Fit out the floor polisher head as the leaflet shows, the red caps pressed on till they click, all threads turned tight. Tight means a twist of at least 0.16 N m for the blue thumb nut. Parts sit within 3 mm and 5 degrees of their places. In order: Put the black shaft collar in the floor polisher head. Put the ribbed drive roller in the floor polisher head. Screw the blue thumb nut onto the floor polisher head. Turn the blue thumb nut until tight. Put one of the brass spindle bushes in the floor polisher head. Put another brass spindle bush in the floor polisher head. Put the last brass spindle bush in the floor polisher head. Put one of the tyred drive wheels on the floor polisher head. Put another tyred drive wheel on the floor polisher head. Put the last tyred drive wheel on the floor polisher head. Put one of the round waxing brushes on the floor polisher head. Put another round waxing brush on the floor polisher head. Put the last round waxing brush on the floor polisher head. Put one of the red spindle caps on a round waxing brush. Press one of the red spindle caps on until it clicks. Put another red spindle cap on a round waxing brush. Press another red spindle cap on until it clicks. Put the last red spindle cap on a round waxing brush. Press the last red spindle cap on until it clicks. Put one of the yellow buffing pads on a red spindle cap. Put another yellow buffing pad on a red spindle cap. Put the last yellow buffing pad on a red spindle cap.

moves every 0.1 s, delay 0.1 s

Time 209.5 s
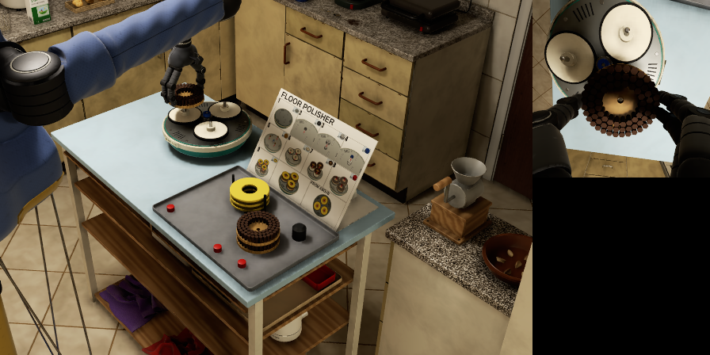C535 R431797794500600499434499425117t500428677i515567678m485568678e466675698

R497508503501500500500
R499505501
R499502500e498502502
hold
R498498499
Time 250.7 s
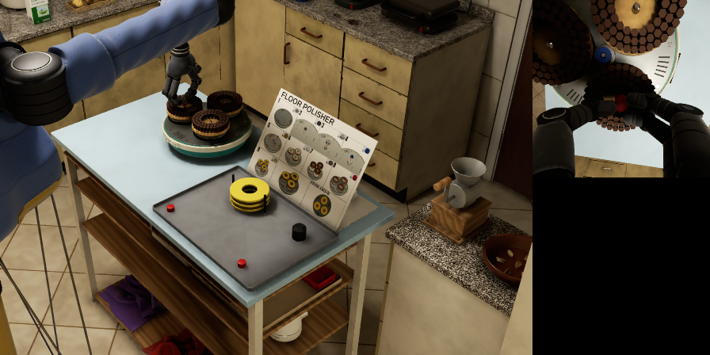C535 R429807796500600500435500424011t500481659i515516660m485514661e463680701

R499501500
R499502499
R499502499
R498502500
R498502500
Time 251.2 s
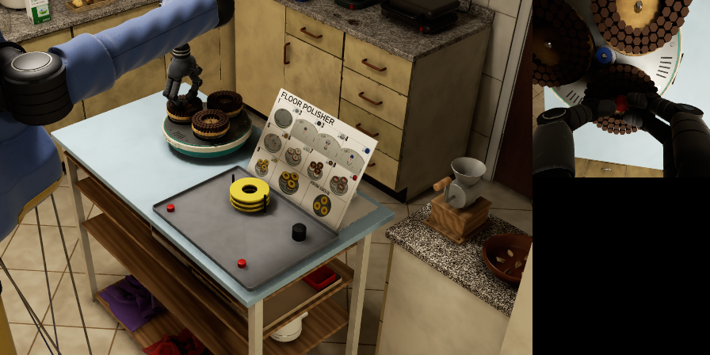C535 R430808797500600500435500424011t500481659i515516660m485514661e463681701

R499501500
R499501499
hold
hold
hold
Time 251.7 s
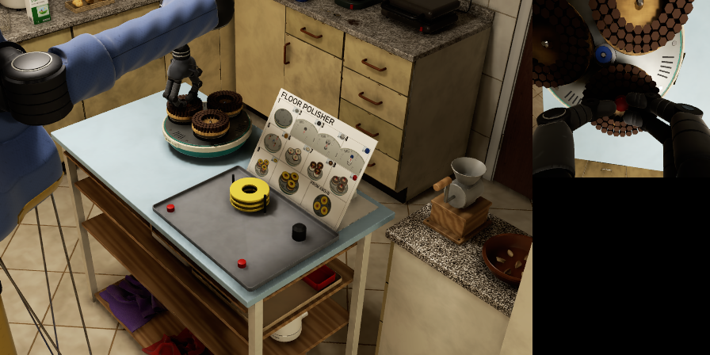C535 R430810797500600500435500424011t500481659i515516661m485514660e463682701

Rt500503498i500498499m500498498
R499497500500501500500t500501500i500499500m500499500
Rt500498500i500502500m500502500
R498497499t500497500i500503500m500503500
R498497499t500495500i500505500m500506500
R498495499t500488501i500512500m500514500
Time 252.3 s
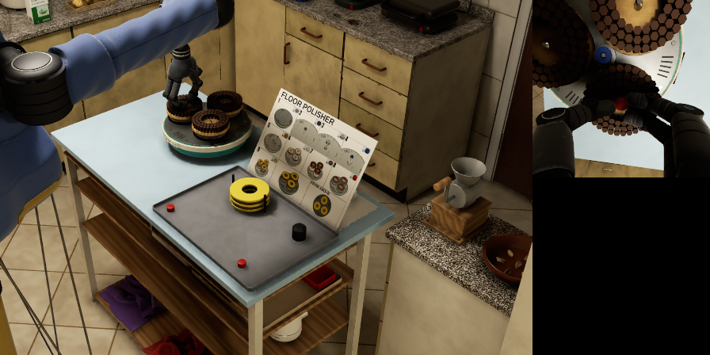C535 R430809797500600500434500424014t500480659i515517661m485515660e463682701

R497492498t500484503i500519503m500520504
R496489496t500483511i500524516m500525516
R494487493t500485514i500517515
R491487490t500491511m500509509
R489490487i500502502
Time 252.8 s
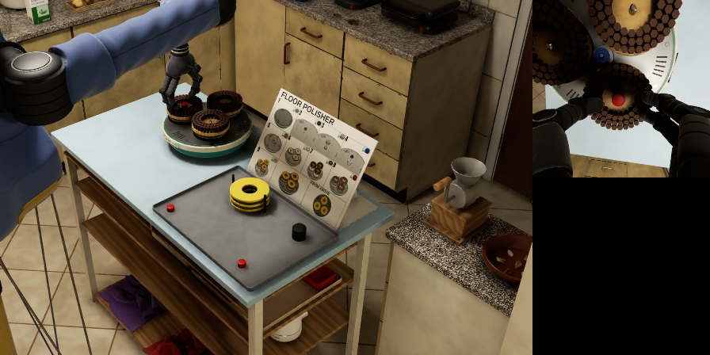C535 R428805795500600500434500424063t500458670i515544674m485544674e464679700

R488493486t500499502m500500501
R487496486t500500499
R487500487t500499499e501499499
R491503490t500499500e500501500
R494504494
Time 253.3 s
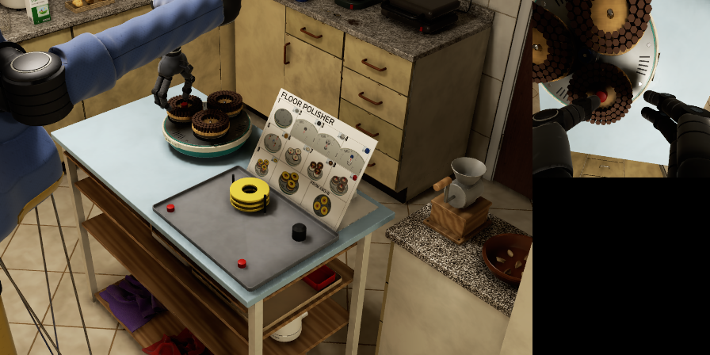C535 R423803788500600501434500424069t500454675i515546676m485546677e467677697

R496506497
R498507499
R499507500
R498507499
R498509498
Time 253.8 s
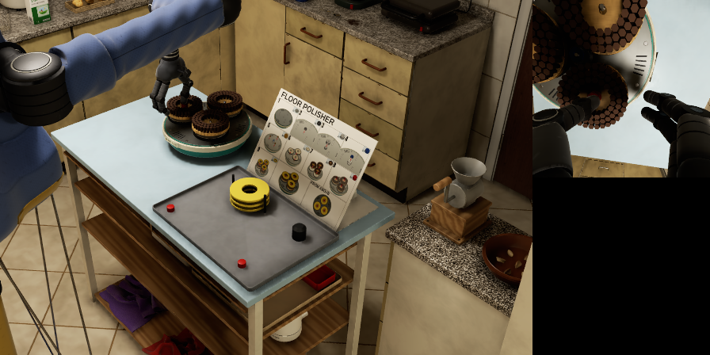C535 R422806787500600501434501425070t500453675i515546676m485546677e467679697

R498510499
hold
hold
R498509499
Rt500498502
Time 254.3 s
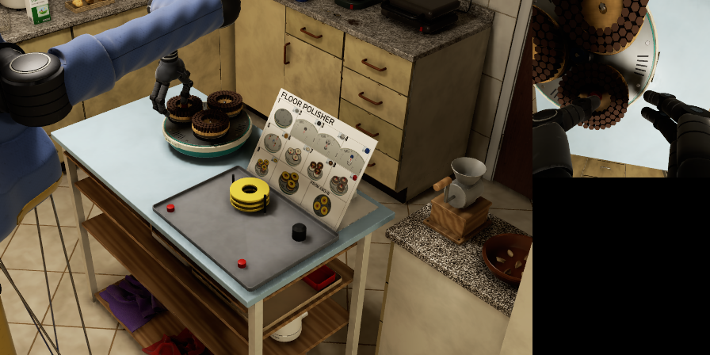C535 R422806787502600503434503425069t500454674i515546676m485546677e467679697

Rt500502496i500495494m500496494
R498505498t500507491i500488484m500488484
R498500498t500512485i500488485m500489484
R498491498t500512489i500490491m500490491
R498483498i500491497m500491497
R498483496t500503498i500494499m500494499
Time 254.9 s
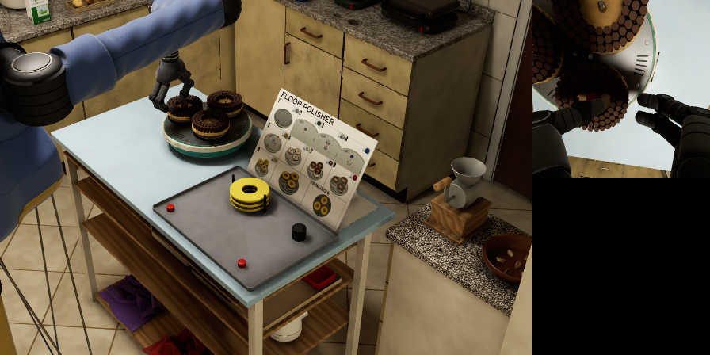C535 R422806787500600501434501425044t500466660i515532661m485532661e468679697

R500486494t500503500i500495500m500495500
R505489486500502500500t500505500i500497500m500497500
R509493476500504500500t500503500i500501500m500501500
R512498466499507500500t500503499i500500499m500499499
R514501459499510500500t500502500i500499500m500498500e528502472
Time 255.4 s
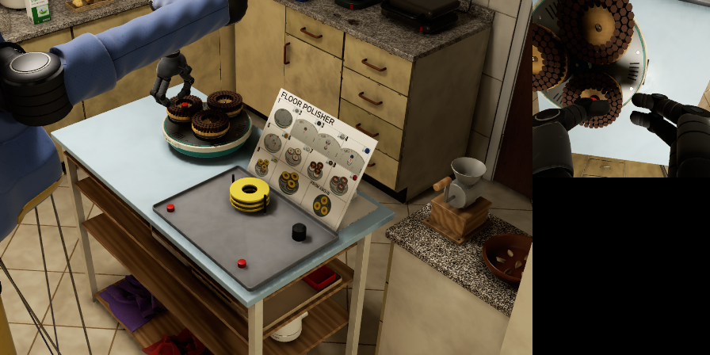C535 R424800781500600501432501426030t500472659i515525660m485525660e473675692

R516504454500513500500t500500499m500499500e530503467
R517506452500513500500t500502499i500497499m500497499
R517508451499513501500t500501500i500499500m500499500
R518507452499513501500t500502500i500499500m500498500
R518510451499513500500t500500501m500500501
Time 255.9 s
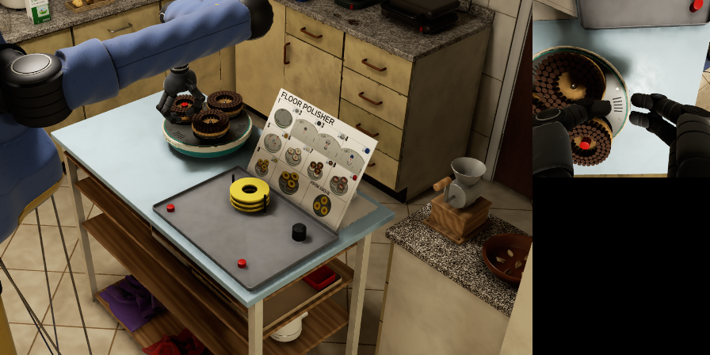C535 R434803756500600501417501444026t500474658i515523659m485523659e490677673

R517510451499513500500t500500501i500500501
R517509451499514500500m500501500e523508459
R518509451499514500500e523506457
R518509451499513500500e520508456
R517510451499513500500e519509455
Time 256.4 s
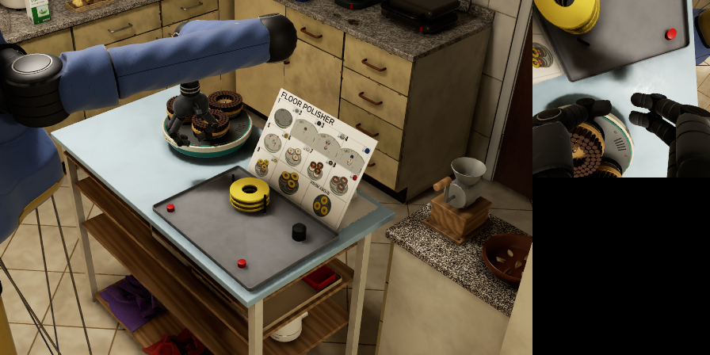C535 R445808730500600501406500467026t500474659i515523660m485523660e504682650

R517510451499513500500e519509453
R518507452500513500500e516507450
R518510451500513500500e514507449
R518510451499513500500
R518509451499513500500
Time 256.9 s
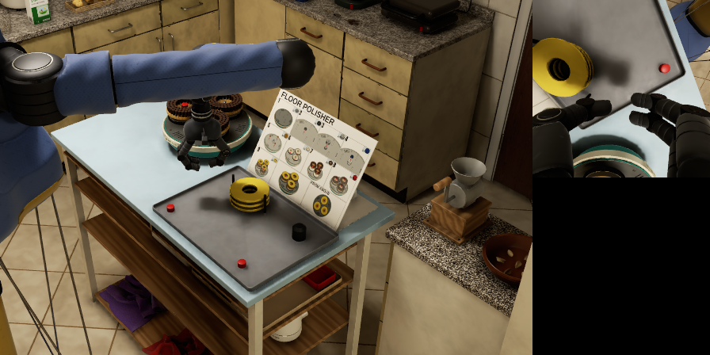C535 R455814703500600501400500491026t500475659i515523660m485523660e514685624

R517509451500514500500
R517509451500514500500
R518509451499513500500e503504445
R518509451499513500500e501503443
R518509452500513500500e498504440
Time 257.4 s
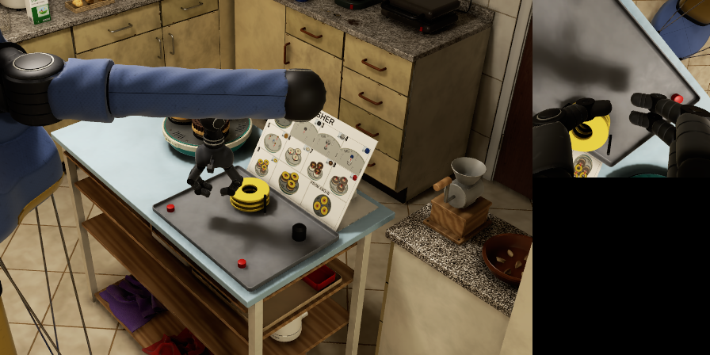C535 R466820676500600500401500517026t500475659i515523660m485523660e518689594

R517510451500513500500e495503441
R517509452500513500500e493502440
R518510452500513500500
R518511452500514499500
R516511455500513499500
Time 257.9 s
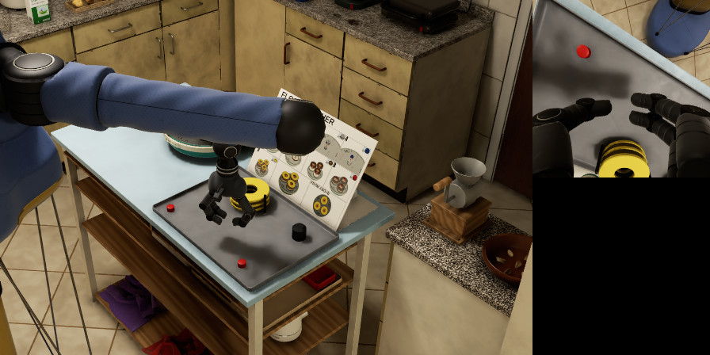C535 R477826650499600501409499540026t500475659i515523660m485523660e515690562

R514511459500511500500
R512511466499509500500
R510510473500507500500
R506510481500504500500
R503509487
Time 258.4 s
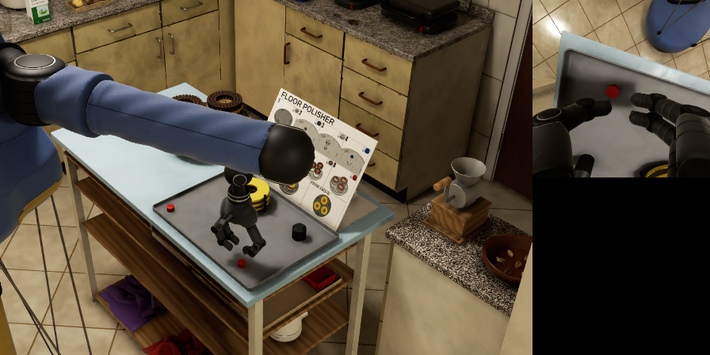C535 R485833630500600500418499558026t500475659i515523660m485523660e509691540

R501506494500500499500
R500504497
R499502499
hold
R499499500
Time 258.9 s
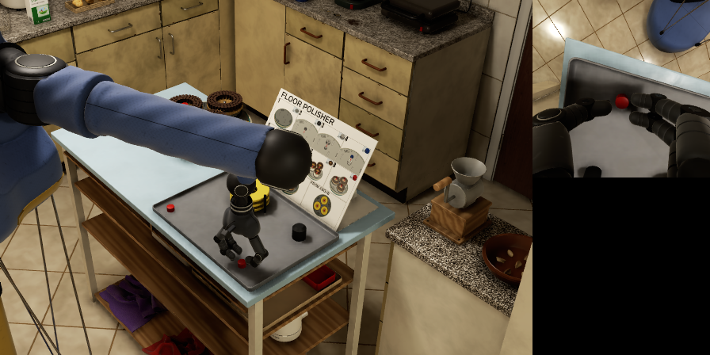C535 R487837626500600500419500559026t500475659i515523660m485523660e508691538

hold
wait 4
R498499501
hold
hold
hold
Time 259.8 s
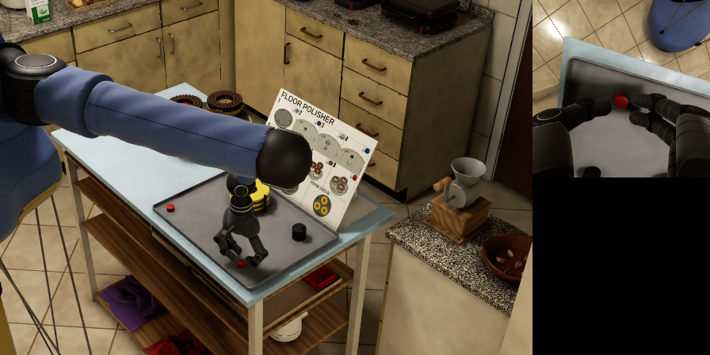C535 R486837626500600500419500558026t500475659i515523660m485523660e508691538

hold
R498502500
R498504500
R499504499
R499503499
hold
R498500500
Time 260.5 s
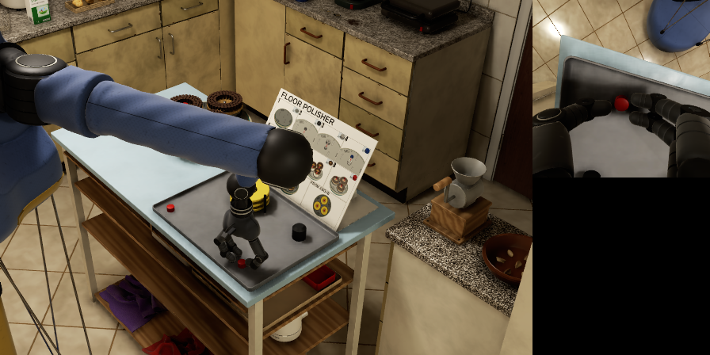C535 R487839626500600500419500559026t500475659i515523660m485523660e509692540

hold
hold
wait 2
R499499499t500506500i500495500m500495500
R500499498
Ri500494500
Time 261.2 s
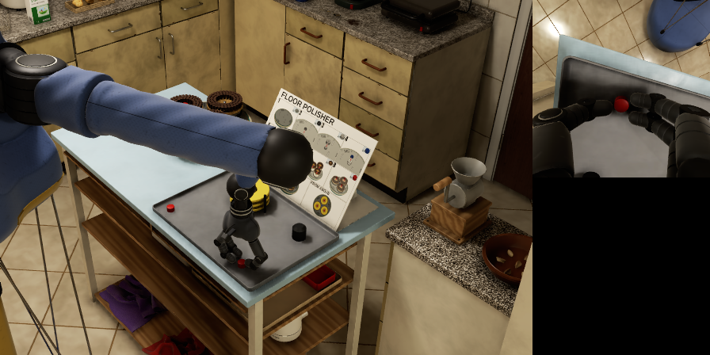C535 R487840626500600500419500559021t500478659i515521661m485521660e509692540

Rt500503500i500494500m500495500
Rt500503500i500494500m500495500
Rt500503499i500494499m500495500
Rt500499499i500499499m500499500
Rt500501498i500498498m500499499
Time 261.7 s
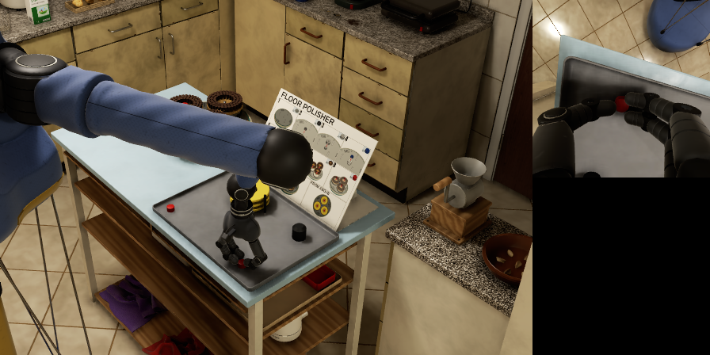C535 R487840626500600500419500558011t500481659i515514661m485516661e508692539

Rt500504497i500497498m500498498
Rm500497498
Rt500505498
R498498500i500496498
R498497500
